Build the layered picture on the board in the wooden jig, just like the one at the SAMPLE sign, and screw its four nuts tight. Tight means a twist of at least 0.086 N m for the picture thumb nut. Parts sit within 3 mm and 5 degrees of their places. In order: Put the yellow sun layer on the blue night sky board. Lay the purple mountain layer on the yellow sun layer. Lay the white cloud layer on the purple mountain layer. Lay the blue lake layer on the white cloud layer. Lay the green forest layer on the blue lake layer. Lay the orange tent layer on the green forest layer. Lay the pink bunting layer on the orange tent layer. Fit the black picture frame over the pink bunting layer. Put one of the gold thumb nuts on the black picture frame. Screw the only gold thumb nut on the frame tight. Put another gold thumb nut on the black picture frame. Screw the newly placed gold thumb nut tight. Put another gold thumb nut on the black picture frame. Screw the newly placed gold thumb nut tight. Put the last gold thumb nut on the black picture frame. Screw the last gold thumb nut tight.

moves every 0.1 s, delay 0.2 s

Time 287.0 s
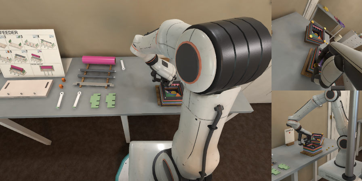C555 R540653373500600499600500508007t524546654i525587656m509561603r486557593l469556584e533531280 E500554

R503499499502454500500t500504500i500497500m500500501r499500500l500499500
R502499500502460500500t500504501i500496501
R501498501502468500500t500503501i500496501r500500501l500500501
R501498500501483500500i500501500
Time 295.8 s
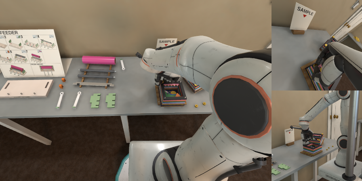C555 R541653372500600501591500541000t524551654i526582656m509562599r486557588l470556580e535530275 E500554

R498501501499556501500t502511495i502489495m500500496r500501496l500501497
R498502502499557501500
R498502502499557501500i502488495m500501497r499501497l500501497
R499502502499557501500
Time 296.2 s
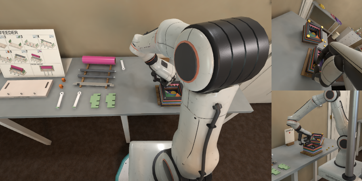C555 R540653372500600502591500459000t524552654i526582656m509562593r486558583l470557575e530537297 E500554

R500502503499557502500i502489495m500502498r499502498l500501498
R501502503500557502500t503510495i502490495m500502498l500501499
R501502502500557502500t503509496i502491496
R502502501500553502500t501504498i501496498m500499500
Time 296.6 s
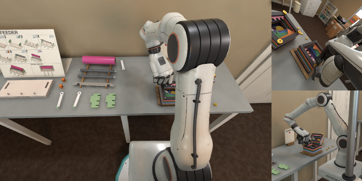C555 R539653374501600500516500401000t524551654i526582656m509564590r486560580l469559573e535545312 E500554

R502502500501545502500t499500500i500500501m500499501r500499500l500499501
R502502499501530501500t499499500i499501500m500499501
R501501499501513502500t500498500i499502500
R501501499t501498500i499503500l501500500
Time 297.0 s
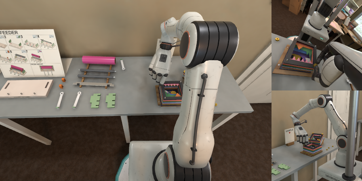C555 R539653374502600499452500412001t522550654i526582656m509563590r486559581l468558573e543546313 E500554

Rt501496500i500504500
Rt501497500
R500499499500500500500m500499503r500500502l501499502
R500499499500496500500t500500501m500499508r500497504l501498505
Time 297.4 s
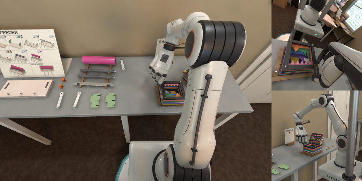C555 R539653374500600500450500413007t524547654i525586656m509563590r486559581l469558573e543546312 E500554

R500499499500482500500t500500501m500499510r500499508
R500499499500466500500m499500509r500499505l501497505
R499499498500453499500m499500506r500500503l501498504
R499499498500445499500r500500503l501499503
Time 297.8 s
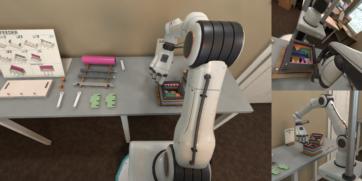C555 R539653374499600500475500403007t524546655i525587656m509562601r486557588l469556579e540546313 E500554

R499498498500443499500m500500502r500500503l501500502
R500499497500443498500m500500502r500500503l501500502
R501498497500443498500r500500503l500500502
R501498498500442498500l500501502
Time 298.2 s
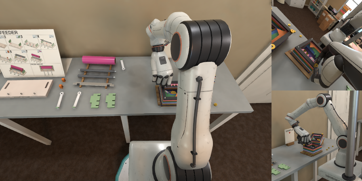C555 R539653373499600501547501412007t524546655i526587656m509561604r486557591l470554582e532542306 E500554

R501498498500443498500
R502498498500443499500
R502498498501445499500
R502498498501446500500t501502500i500498500
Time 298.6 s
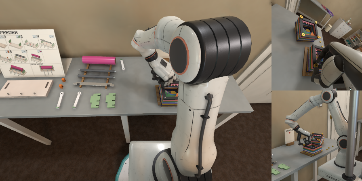C555 R540653373500600499598500481007t524546655i526587656m509561605r486557593l470555584e531533287 E500554

R502498499501449500500t501503499i500497499m500501499
R502499500502452500500t501502500i500498500m500501500
R502499500502458500500t500504500i500495500
R502498500502465500500m500500501
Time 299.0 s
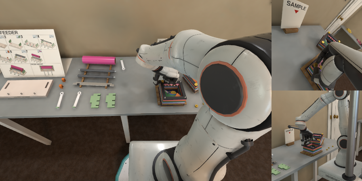C555 R541653373500600499582501557004t525549654i526585656m509562605r486557593l470555584e538529266 E500554

R501498500502479500500t500499500i500499500
Rt500502498i501497498m500500499r500501499l500500499
R500499499501510501500m500500496r500501497l500501497
R499499498500525501500t500503499i500496498m500500496r500501496
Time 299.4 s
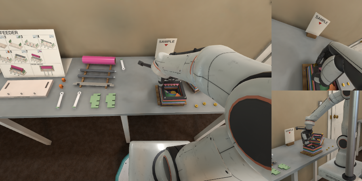C555 R542653373501600500550500586001t525550654i526584657m509562605r486557593l470555584e539529259 E500554

R498500498500536500500m500500496l501501497
R498501499500543500500i500497499r500500498
R497501500500548500500t501503499i501496499m500500498r500500498
R497501500499552500500t501504499m500500498l500500498
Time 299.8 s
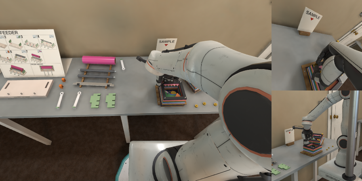C555 R541653373499600501586500551000t524552654i526582656m509562600r486558589l470557580e537529269 E500554

R497502500498554500500t501505498i501495498m500500498r500501498
R497502501498556500500t501506498i501494498m500500498r500501498
R498502502499557501500t501506497i501493497m500500498r499501498l500501498
R498502502499557501500t501507497m500500497r499501497
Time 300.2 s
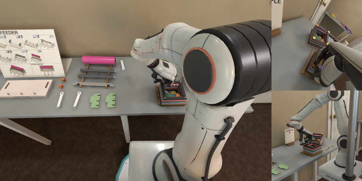C555 R540652372500600501598500482000t524552654i526582656m509562598r486558587l470557579e530535291 E500554

R499502502499557501500i501492497m500501497l500501498
R500502502499556502500t501508496i501491496m500501497r500501497l501501498
R500503502500557502500t502508496m500501497r500501497l501501498
R501503502500558502500t502509496i502490496m500500497r500501497l501501498
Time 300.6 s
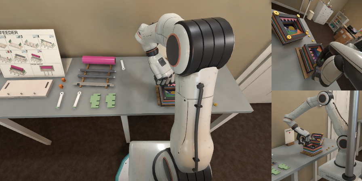C555 R539652373501600501540500408000t524552654i526582657m509563594r486559584l469558576e533544309 E500554

R501502502500553502500t501505498i501495498m500500499r500500499l500500499
R501502501500546502500t499500500i500500501m500500502r500499502l500499501
R501502500501532501500t500499500i500501500
R501501499501515501500t500498500i500502500r500500501
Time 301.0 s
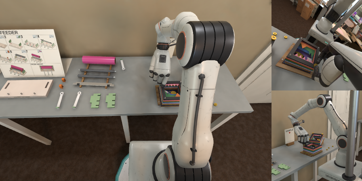C555 R539653374501600499462500408000t524552654i526582656m509563592r486559582l469558575e541547313 E500554

R501500499501494501500t500497500i499503500
R501500499501475501500t500497500i499503500
R499499499500460501500t500497500m500499503r500499503l500500502
R499499498500449500500m500501504r500499506l501498504
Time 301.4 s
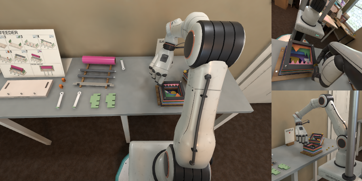C555 R539653374500600500466500406004t524549654i525585656m509563594r486559584l469558575e541546313 E500554

R499499498500444499500m500502505r500499506l501498504
R499499498500443499500m500501505r500499506l501498504
R500499498500442498500r500500503l501499503
R501498497500442498500t501500501m499500503r500500503
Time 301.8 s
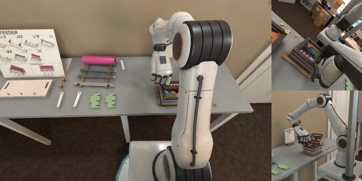C555 R539653373499600501545501411007t524547654i525587656m509564599r486557590l470556580e533543308 E500554

R501498497500443498500m499500502l500500502
R501498498500443499500m500500502l500500502
R502498498500444499500m500499502
R503498498501445499500
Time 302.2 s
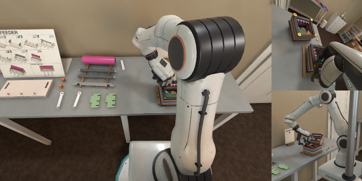C555 R540653373499600500595501468007t525547655i525587656m509564602r486557593l470555583e530534291 E500554

R502498499501447500500t500501499m500499502
R502498499501450500500t500504498i501496498m500499500r500500498l500501499
R502498499502454500500t500504500i501496500m500500502r500500501l500500501
R502499500502460500500i500496501r500500501
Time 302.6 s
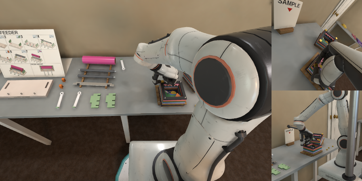C555 R541653373500600498588501548006t525547654i525587656m509562604r486557593l470555584e537529269 E500554

R502499501502470500500t499502501i499501501
R501499500501484500500t500500499i500499499l501500500
R501499499501500501500t500501498i501497498m500500497r500500497l501501498
R500499499501516501500t501502498i501495498m500500496r500500496l501501497
